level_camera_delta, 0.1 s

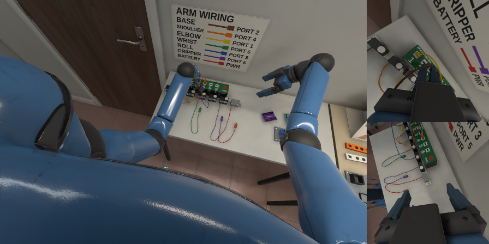R 373 619 493, -49 84 24, 44 0 90, 94. L 47 694 614, 16 80 58, 85 -41 33, 12. Camera 817, 0 90 44, 100 0 0

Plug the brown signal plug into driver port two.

R500500500 L502511509500543531488
